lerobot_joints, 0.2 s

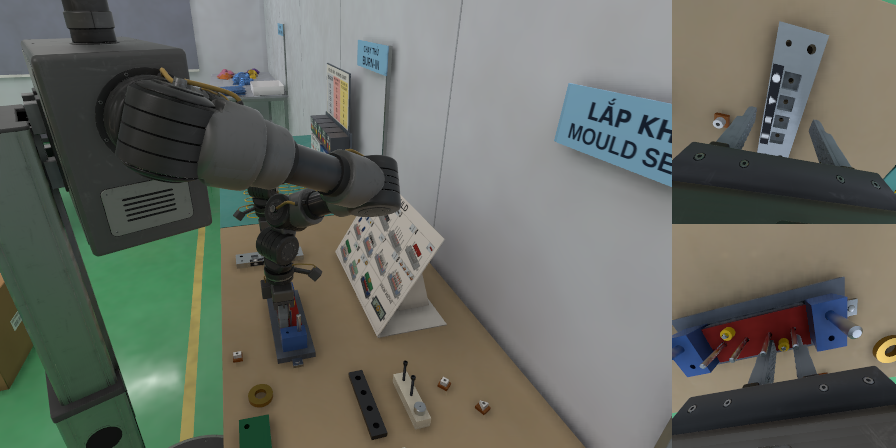R joints 68 2 -124 105 -62 -30 35, 303 -60 54, 0 0 -100, -37 -93 0, 24. L joints 69 35 -115 94 -54 -19 124, 440 277 50, 0 0 -100, 37 93 0, 74. Torso joints 913. Base. Camera -53 -774 728, 52 72 -46, 81 -59 0
{"right_j1.pos": 67.7, "right_j2.pos": 1.7, "right_j3.pos": -123.6, "right_j4.pos": 105.4, "right_j5.pos": -62.3, "right_j6.pos": -30.2, "right_j7.pos": 34.7, "right_grip.pos": 22, "left_j1.pos": 69.2, "left_j2.pos": 35.4, "left_j3.pos": -114.6, "left_j4.pos": 94.1, "left_j5.pos": -53.9, "left_j6.pos": -19.4, "left_j7.pos": 124.4, "left_grip.pos": 67, "t1.pos": 912.7, "forward.pos": 0.0, "left.pos": 0.0, "turn_left.pos": 0.0}

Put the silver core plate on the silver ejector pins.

{"right_j1.pos": 69.5, "right_j2.pos": 1.6, "right_j3.pos": -122.5, "right_j4.pos": 108.4, "right_j5.pos": -64.4, "right_j6.pos": -29.5, "right_j7.pos": 37.7, "right_grip.pos": 22, "left_j1.pos": 69.1, "left_j2.pos": 35.4, "left_j3.pos": -114.6, "left_j4.pos": 94.1, "left_j5.pos": -53.9, "left_j6.pos": -19.4, "left_j7.pos": 124.4, "left_grip.pos": 67, "t1.pos": 912.9, "forward.pos": 0.0, "left.pos": 0.0, "turn_left.pos": 0.0}
